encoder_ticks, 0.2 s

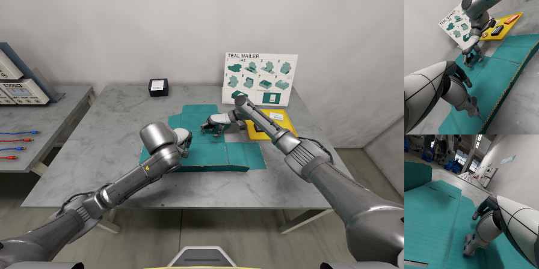R joints 48 22 -37 60 98 -64 -61, 690 -37 23, -10 35 -93, 17 93 33, 26, tips 15 22 122, 16 81 124, 6 47 80, -11 44 72. L joints 24 25 -45 129 14 -93 40, 519 71 116, 1 -1 -100, -92 39 -1, 15, tips 16 -29 122, 18 -73 124, 7 -47 81, -11 -43 71. Torso joints 794. Base. Head 0 49. Camera 133 0 669, 65 0 -76, 0 -100 0
2595,2304,1628,2736,3162,1314,1356,26,15,22,122,16,81,124,6,47,80,-11,44,72,2320,2335,1539,3518,2207,991,2503,15,16,-29,122,18,-73,124,7,-47,81,-11,-43,71,794,0,0,2048,2048,2606

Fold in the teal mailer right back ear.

2592,2302,1631,2730,3165,1315,1349,31,14,17,123,16,81,124,6,46,80,-11,44,72,2302,2294,1514,3534,2118,913,2582,15,16,-29,123,18,-73,124,7,-47,81,-11,-43,72,794,0,0,2048,2049,2606
